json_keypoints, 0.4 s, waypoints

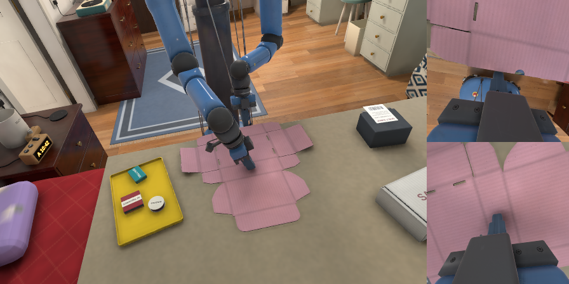R 613 5 34, 4 35 -94, 100 -7 1, 0. L 364 42 15, 35 -2 -94, 3 -100 3, 0. Base. Camera 1227 -102 716, -75 0 -66, 12 98 -14
{"right": {"points": [608.1, -36.6, 146.0, 602.5, 6.0, 33.5, 622.5, 4.6, 33.8]}, "left": {"points": [321.9, 44.6, 127.1, 364.0, 31.8, 15.0, 363.5, 51.8, 14.3]}, "base": [0.0, 0.0, 0.000]}

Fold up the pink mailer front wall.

{"right": {"points": [606.9, -36.1, 130.3, 599.4, 5.6, 17.5, 619.7, 4.2, 17.5]}, "left": {"points": [331.2, 46.0, 159.5, 375.0, 32.2, 48.2, 374.4, 52.4, 47.2]}, "base": [0.1, 0.1, 0.000]}
